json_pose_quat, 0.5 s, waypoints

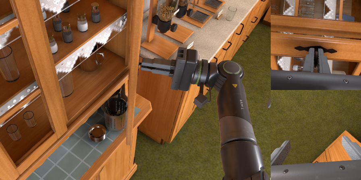R 641 -234 959, 0 0 -100, 0 100 0, 110. L 396 582 1585, 32 95 0, 0 0 100, 7. Camera -98 720 2092, 62 -14 -77, -16 -99 5
{"right": {"position": [0.641, -0.234, 0.959], "rotation": [0.001, 0.000, -1.000, 0.001], "gripper": 0.110}, "left": {"position": [0.396, 0.582, 1.585], "rotation": [0.116, 0.113, 0.698, 0.698], "gripper": 0.007}}

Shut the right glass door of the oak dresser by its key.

{"right": {"position": [0.640, -0.234, 0.959]}, "left": {"position": [0.454, 0.740, 1.585], "rotation": [0.220, 0.222, 0.672, 0.671], "gripper": 0.000}}
